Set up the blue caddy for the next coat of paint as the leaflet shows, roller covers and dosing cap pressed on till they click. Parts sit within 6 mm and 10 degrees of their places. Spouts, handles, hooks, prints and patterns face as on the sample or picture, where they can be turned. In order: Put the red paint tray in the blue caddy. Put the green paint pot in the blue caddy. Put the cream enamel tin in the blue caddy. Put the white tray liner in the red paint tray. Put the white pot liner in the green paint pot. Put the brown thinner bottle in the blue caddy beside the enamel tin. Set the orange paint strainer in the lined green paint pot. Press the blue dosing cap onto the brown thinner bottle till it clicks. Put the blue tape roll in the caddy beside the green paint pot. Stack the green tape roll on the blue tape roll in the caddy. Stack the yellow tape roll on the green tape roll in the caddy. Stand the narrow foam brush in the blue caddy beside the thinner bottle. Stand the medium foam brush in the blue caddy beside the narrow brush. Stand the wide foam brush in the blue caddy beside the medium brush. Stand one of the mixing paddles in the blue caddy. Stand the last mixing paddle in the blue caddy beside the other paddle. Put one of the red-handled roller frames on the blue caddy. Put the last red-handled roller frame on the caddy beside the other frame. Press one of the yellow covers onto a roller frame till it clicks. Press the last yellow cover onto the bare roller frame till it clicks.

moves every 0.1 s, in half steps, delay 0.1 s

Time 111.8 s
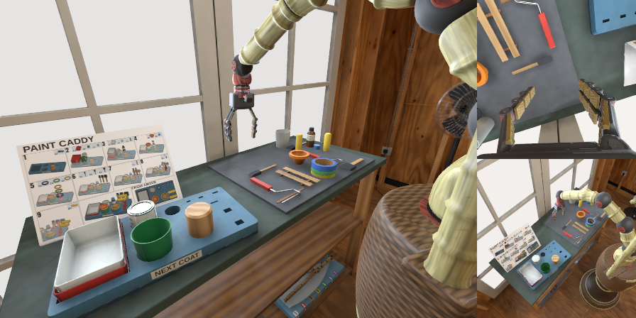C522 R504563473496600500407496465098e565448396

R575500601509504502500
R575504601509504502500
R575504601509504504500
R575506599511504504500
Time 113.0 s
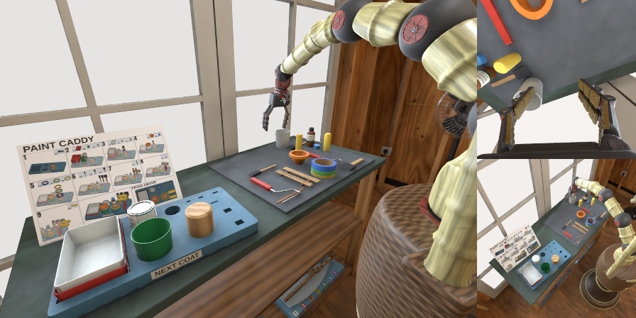C522 R548570534490597520405496469098e585469424

R564510583516500501500
R547506562515500501500
R533502540512500500500
R516498521
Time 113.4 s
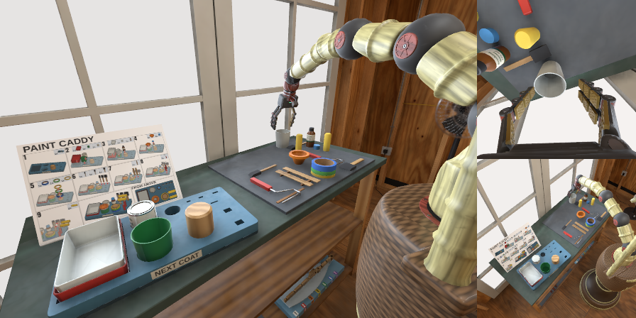C522 R561573551489595529405499469098e591480431

R508496509
R502498502
R502496500
hold
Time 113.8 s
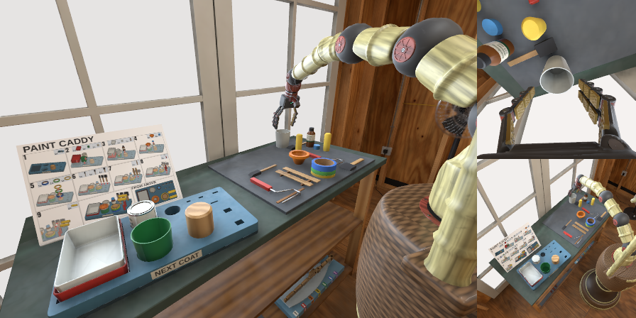C522 R563573555489594532405500469098e592482432

hold
hold
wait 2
R499498494
hold
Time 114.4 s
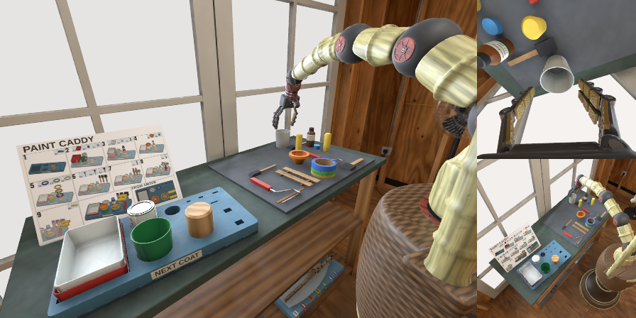C522 R563573555490594532405500469098e592482432

hold
hold
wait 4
R501504496
R501514496
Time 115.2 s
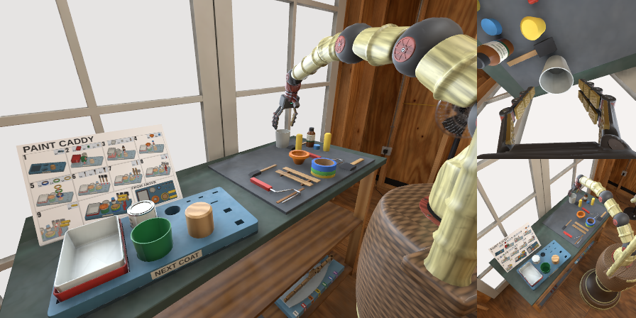C522 R563573555489594532405500469098e592482432

R501528496
R502534498
R501530496
R501520496
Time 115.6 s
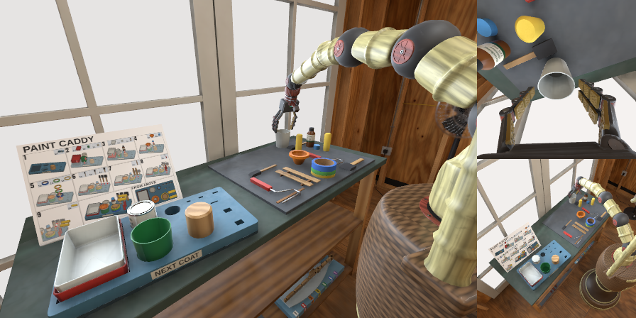C522 R562580555490594532405500469098e592485433

hold
Re500514510
hold
R504496497500498500478
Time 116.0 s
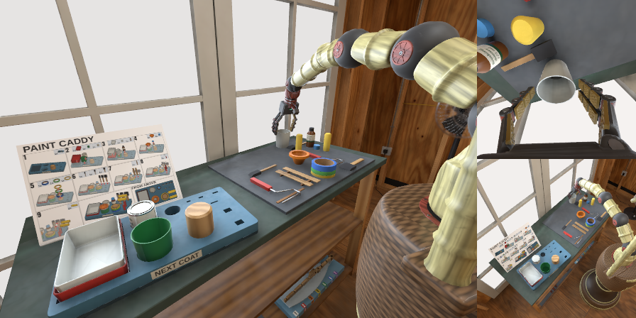C522 R562581555489594532405500469098e592485433

hold
hold
hold
hold
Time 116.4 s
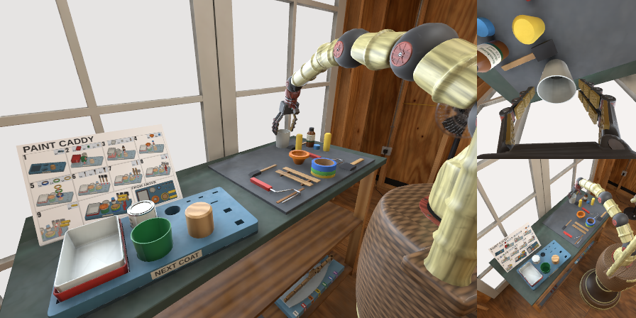C522 R563581555489594532405500468096e592485433

hold
hold
hold
hold
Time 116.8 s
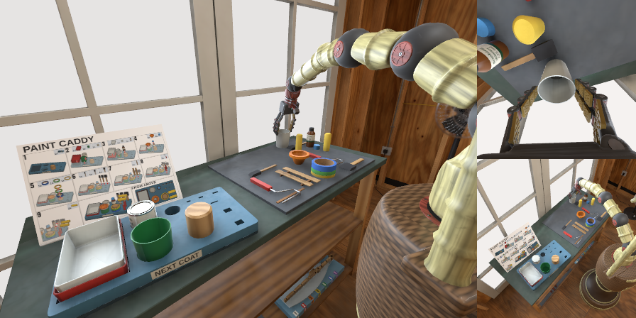C522 R563581555489594532405500468082e592485433

hold
hold
hold
R501486496
R498468492
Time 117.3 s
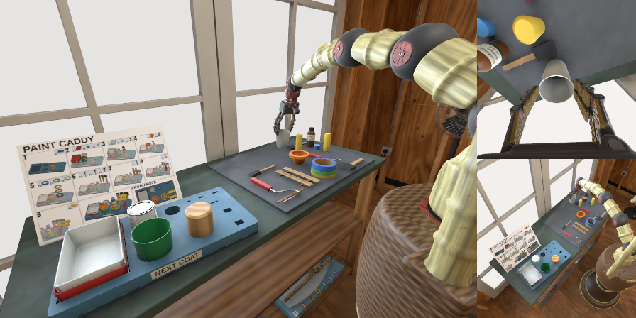C522 R563581555489594532405500468077e592485433

R489438478
R482416459
R472406440502498502500
R465408429500496500500
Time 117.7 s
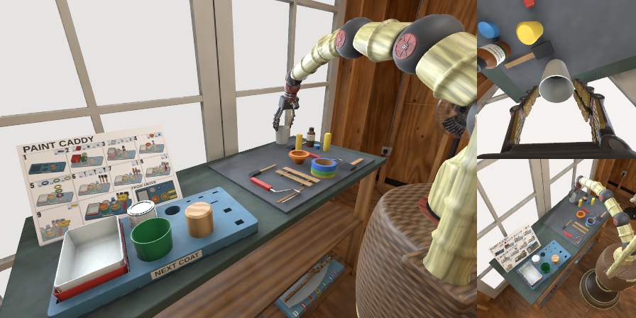C522 R560569550489594532405500468077e591470426

R460418422
R455426419498496500500
R452438412498496500500
R449446406498496500500
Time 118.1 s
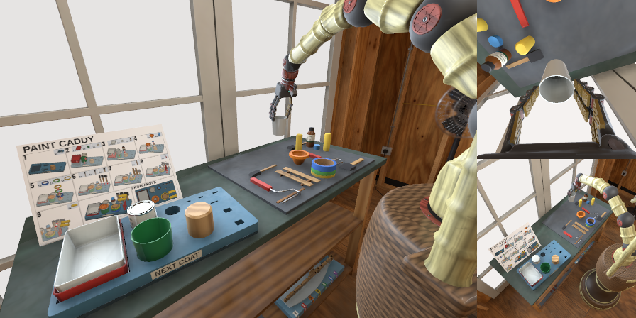C522 R551554535488594533406500465077e588453413

R447460400498496500500
R445472399
R447484396498496500500
R444490395
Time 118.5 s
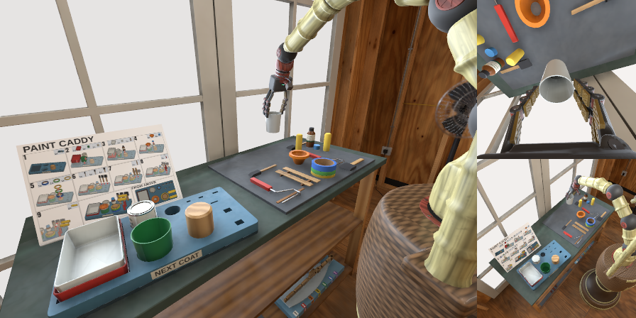C522 R542547518487594533407500463077e586443403

R444496395498496500500
R445496397
R445496397498496500500
R446496395498496500500
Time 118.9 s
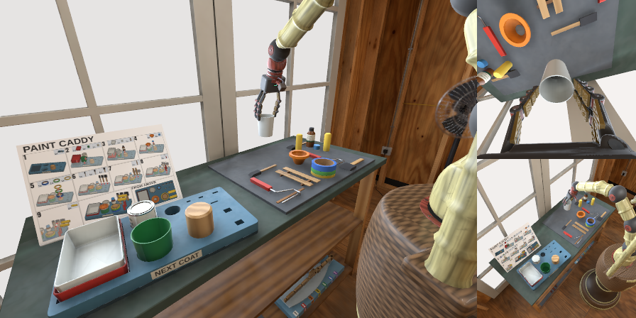C522 R529546495487594532408500461077e582433387

R446498395498496500500
R447496396
R445496397498496500500
R445496397
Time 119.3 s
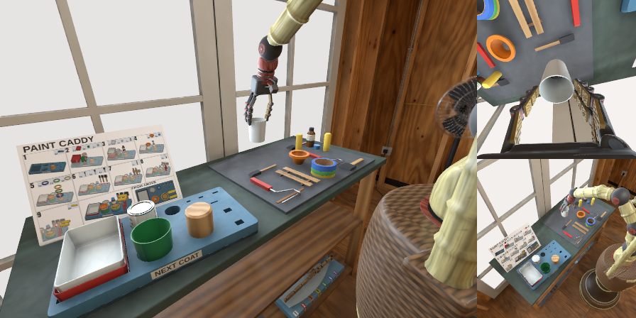C522 R517546474486594532409500459077e580428376

R444498395498496500500
R446498395498496500500
R444496395
R445496397498496502500
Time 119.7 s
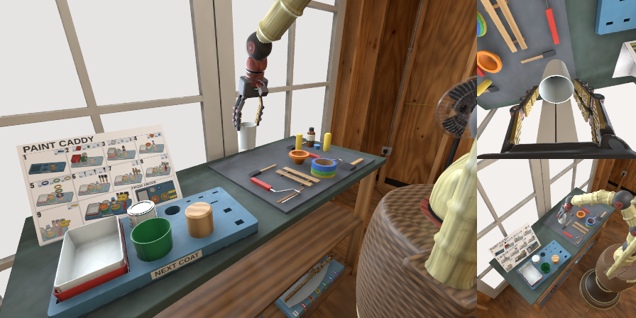C522 R507547456486594531410501457077e578426368

R446498395
R447496396498496500500
R446496395498496500500
R445496397
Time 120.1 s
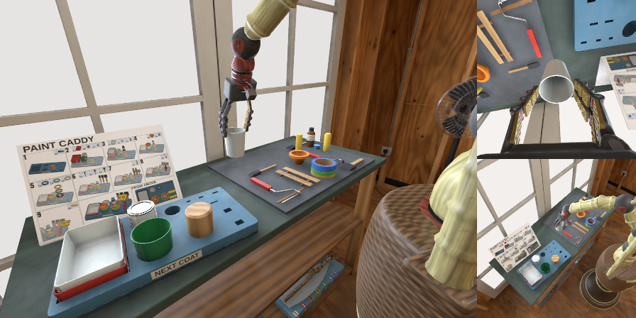C522 R494547433485594531411501455077e576424357

R444496395498496500500
R444496395498496500500
R444496395
R446498395498496502500
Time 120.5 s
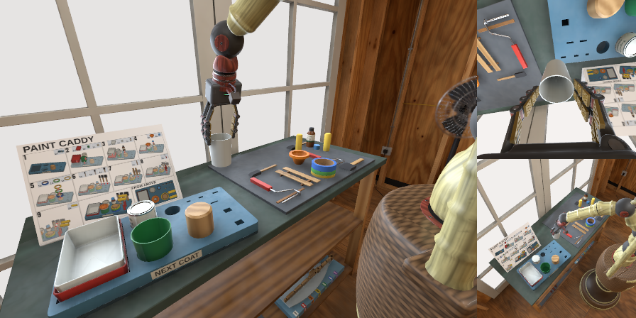C522 R482546412485594531412501453077e572424350

R445498397
R447498396498496500500
R446500395498496500500
R446504395500496500500
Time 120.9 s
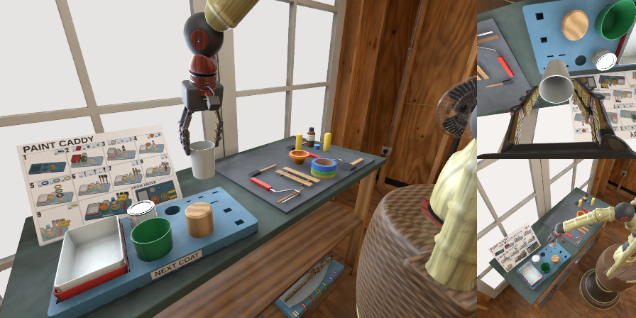C522 R471547392484594530413501451077e567425343

R447508396500496502500
R447512396498496500500
R447518398498496500500
R447522400498496500500
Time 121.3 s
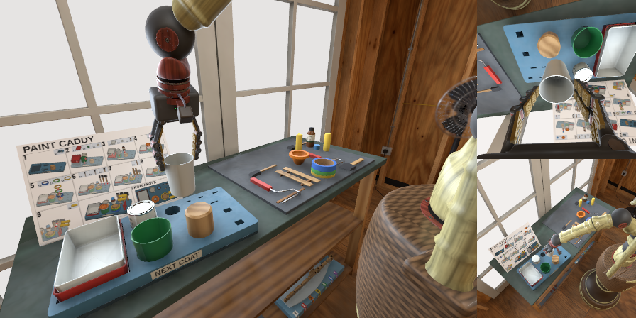C522 R459549371483594530414501449077e559429337

R453526409498496502500
R460524420498496502500
R472520442
R482512461
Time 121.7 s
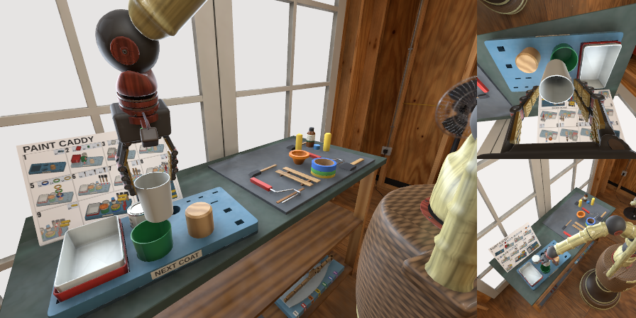C522 R450555354482594530415501447077e551434331

R492504479
R498500488
hold
hold
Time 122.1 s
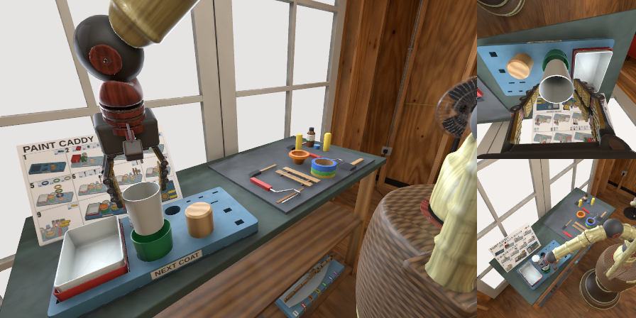C522 R447556350482594529415500447077e550435330

hold
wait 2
R504496501
hold
hold
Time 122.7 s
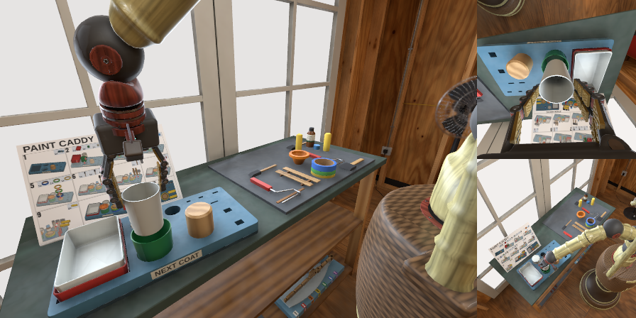C522 R447556350482594529415500447077e550435330

hold
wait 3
R504506499
R506516499
R506524499
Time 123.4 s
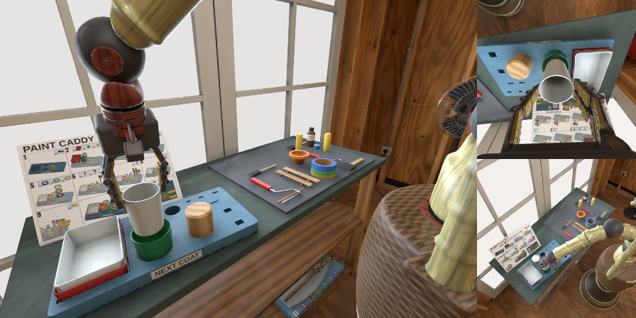C522 R448558350482594529415500447077e549436330

R504528499
R504536497
R504546497
R504552497
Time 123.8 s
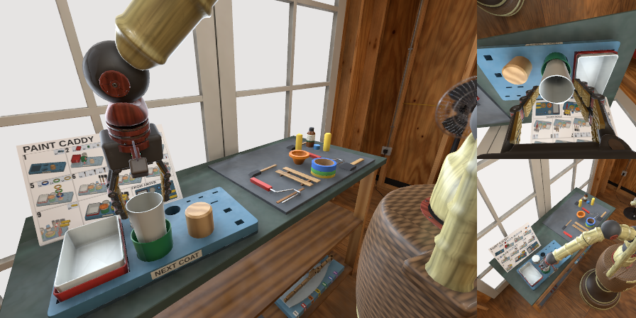C522 R448566350482594529415500447077e546439330

R504554499
R502550500
R502544500
R504534499
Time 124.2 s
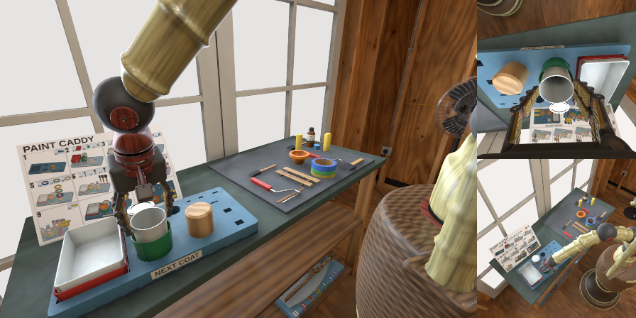C522 R448576350482594529415500447077e543443330

R504520497
R502504498
R504502499
hold
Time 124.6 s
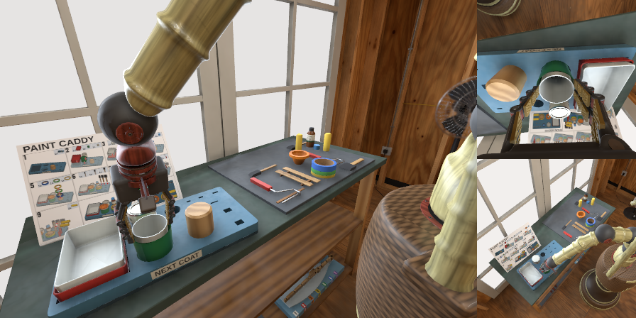C522 R448580350482594529415500447077e541445330

hold
R504500499502500498520
Re483500497
hold
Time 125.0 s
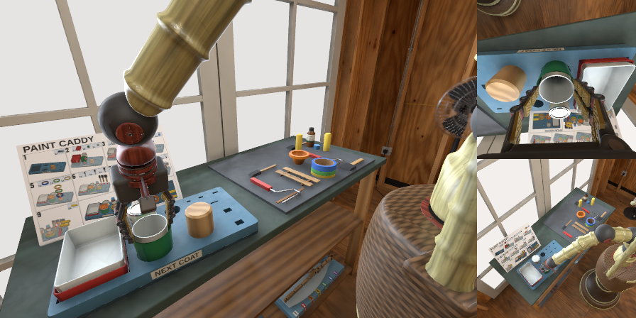C522 R448580350482594529415500447077e540445330

hold
hold
hold
hold
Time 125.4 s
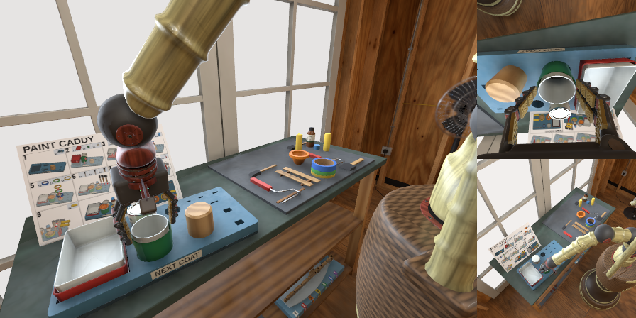C522 R448580350482594529415501447097e540445330

hold
hold
hold
R502480500
R505466503500500502460
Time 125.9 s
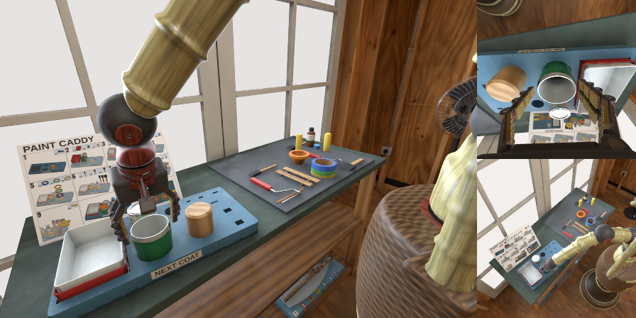C522 R448580350483594529415501447097e540445330

R516458517500502502500
R534464536500504500500
R549468562498508500500
R563474581498512498500
